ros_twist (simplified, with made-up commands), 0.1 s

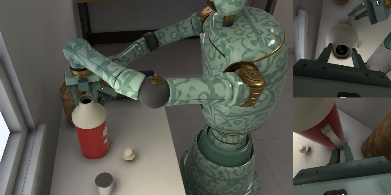R 621 58 840, 38 58 -72, 84 -54 0, 13. L 627 155 995, 0 1 -100, -98 -21 -1, 56. Base. Camera 441 942 1688, -3 -75 -66, -100 4 0

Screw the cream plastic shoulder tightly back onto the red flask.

right_twist: {linear: {x: 0.000, y: 0.000, z: 0.000}, angular: {x: 0.00, y: 0.00, z: 0.00}}
right_gripper: {position: 0.000}
left_twist: {linear: {x: 0.000, y: 0.000, z: 0.000}, angular: {x: -0.02, y: 0.01, z: -2.13}}
left_gripper: {position: 0.046}
cmd_vel: {linear: {x: 0.000, y: 0.000}, angular: {z: 0.00}}
